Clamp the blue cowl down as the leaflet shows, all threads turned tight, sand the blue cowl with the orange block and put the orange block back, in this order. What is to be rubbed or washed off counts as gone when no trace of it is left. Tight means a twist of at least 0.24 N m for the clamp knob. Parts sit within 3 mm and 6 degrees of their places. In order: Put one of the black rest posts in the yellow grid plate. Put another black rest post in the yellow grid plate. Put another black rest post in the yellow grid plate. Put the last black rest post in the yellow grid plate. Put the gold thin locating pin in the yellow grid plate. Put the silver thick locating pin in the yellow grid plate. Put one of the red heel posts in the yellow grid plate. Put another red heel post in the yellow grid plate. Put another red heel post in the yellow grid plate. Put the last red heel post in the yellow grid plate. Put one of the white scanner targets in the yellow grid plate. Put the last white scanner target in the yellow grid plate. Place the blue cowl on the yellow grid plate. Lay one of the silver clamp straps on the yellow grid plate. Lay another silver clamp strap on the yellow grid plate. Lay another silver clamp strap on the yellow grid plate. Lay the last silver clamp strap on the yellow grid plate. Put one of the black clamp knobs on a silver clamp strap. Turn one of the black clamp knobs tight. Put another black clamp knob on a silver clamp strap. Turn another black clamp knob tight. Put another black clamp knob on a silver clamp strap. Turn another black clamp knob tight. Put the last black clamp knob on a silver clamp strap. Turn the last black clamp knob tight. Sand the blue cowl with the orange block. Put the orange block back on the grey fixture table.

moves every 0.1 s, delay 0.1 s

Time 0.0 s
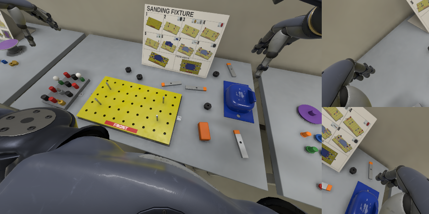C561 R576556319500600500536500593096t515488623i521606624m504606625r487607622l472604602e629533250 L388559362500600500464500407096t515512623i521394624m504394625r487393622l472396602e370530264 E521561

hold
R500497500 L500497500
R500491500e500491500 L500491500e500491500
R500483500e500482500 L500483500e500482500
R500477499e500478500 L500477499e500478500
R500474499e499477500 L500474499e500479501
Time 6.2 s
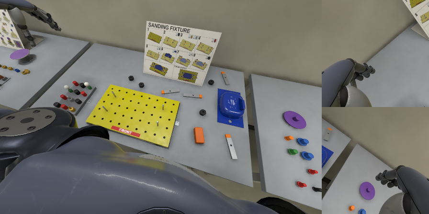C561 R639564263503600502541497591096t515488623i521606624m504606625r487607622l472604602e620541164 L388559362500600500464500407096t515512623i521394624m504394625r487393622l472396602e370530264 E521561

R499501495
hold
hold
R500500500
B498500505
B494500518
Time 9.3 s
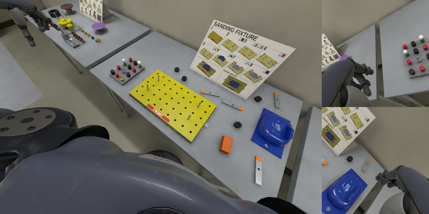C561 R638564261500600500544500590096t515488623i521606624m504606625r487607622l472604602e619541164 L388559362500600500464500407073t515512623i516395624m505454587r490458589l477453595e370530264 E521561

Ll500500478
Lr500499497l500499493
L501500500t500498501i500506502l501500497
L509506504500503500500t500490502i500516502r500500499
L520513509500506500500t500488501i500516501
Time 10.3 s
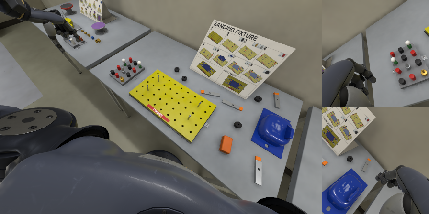C561 R638564261500600500544500590096t515488623i521606624m504606625r487607622l472604602e619541164 L405575369500600500447500415043t515497625i515420625m506457575r490460566l479461560e371536275 E521561

L533538513501511500500t500490500i500505500
L533539513501511500500t500489500i500504500
L532539513500511500500t500489500
L532539513500511500500t500498500
L532539514500511500500t500492499i501512498m500500498r500500499l500499498
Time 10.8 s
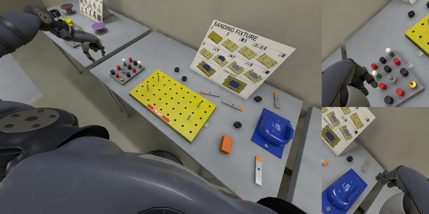C561 R638564261500600500544500590096t515488623i521606624m504606625r487607622l472604602e619541164 L425599377499600500429500430025t515482625i515428625m506457574r490460566l479461560e375547290 E521561

L532539513500511499500t500496500i500501500m500499500r500499500l500500499
L531540512500511500500r500499500
L530539512501510500500i499494501m500500501r500500501l500500501
L529539512501510500500
L523535509500509500500
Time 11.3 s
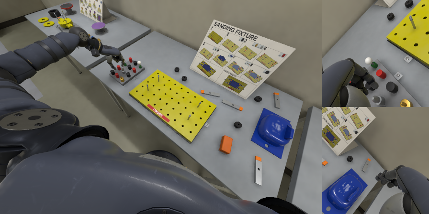C561 R638564261500600500544500590096t515488623i521606624m504606625r487607622l472604602e619541164 L441619384500600500417500444021t515478625i515429626m506456574r490459566l479461559e385563304 E521561

L515527506500507500500
L507515503
L502505500501501500500
hold
hold
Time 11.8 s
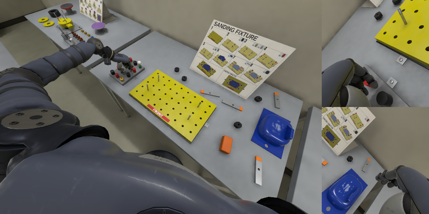C561 R638564261500600500544500590096t515488623i521606624m504606625r487607622l472604602e619541164 L447629386500600500412500452021t515478625i515429626m506457574r490460566l478461560e389568308 E521561

L499506500
L499513500t500498500i500502500
L500513500t500494499i501506499m500500499r500500499l500500499
L500509500t500499500i500501500m499500500l501500500
L500505500t500499500i500501500
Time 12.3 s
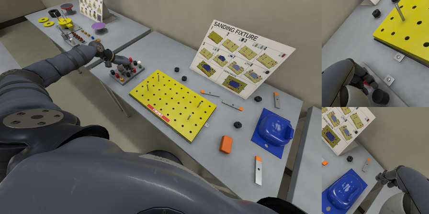C561 R638564261500600500544500590096t515488623i521606624m504606625r487607622l472604602e619541164 L446634386500600500413500452015t515475624i516432625m506457574r490460566l479461559e390569307 E521561

Li500499500m500500501
L500500500
Lt500496500i500504500
Lt500495500
Lt500495500
Lt500498500i500503500
